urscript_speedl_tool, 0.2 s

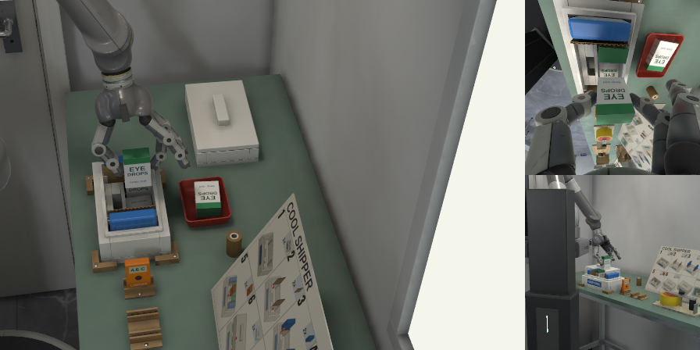R -204 1227 1313, 16 95 -27, 97 -11 22, 49, tips 0 -37 176, 30 98 175, 0 35 178, -30 96 175. Base. Camera 1394, 3 69 72, 100 -4 0

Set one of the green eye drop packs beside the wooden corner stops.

speedl(in_tool([0.161, -0.010, -0.086, -0.01, -0.03, 0.00]), a=5)
rq_move(198)
set_thumb([0.000, 0.000, 0.000])
set_index([0.000, -0.008, -0.001])
set_middle([0.000, 0.000, 0.000])
set_ring([0.000, 0.000, 0.000])
set_base([0.000, 0.000, 0.00])
